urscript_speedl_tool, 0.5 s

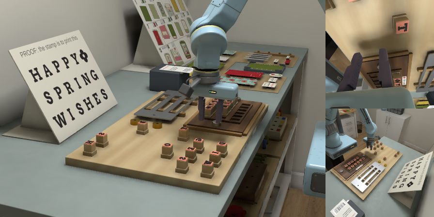R 110 384 1130, 0 100 0, -93 0 37, 32. Camera 1287, 1 31 95, 100 -2 0

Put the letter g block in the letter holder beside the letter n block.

speedl(in_tool([0.148, 0.001, 0.020, 0.00, -0.01, 0.00]), a=5)
rq_move(141)
